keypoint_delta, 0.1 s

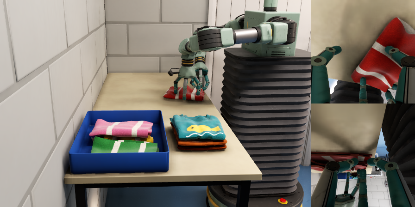R 253 470 1713, -3 74 -67, 83 -36 -43, 26, tips 0 -22 146, 18 10 146, -18 10 146. L 161 468 1578, 0 100 0, -74 0 67, 116, tips 0 66 147, 57 -33 146, -57 -33 147. Base. Camera 506, 0 31 95, 100 -1 0

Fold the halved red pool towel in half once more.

R501498514493503505509496497t500495501i505503501m494504501 L500500500497500503503500497t500500500i501500500m500500500 B500500500
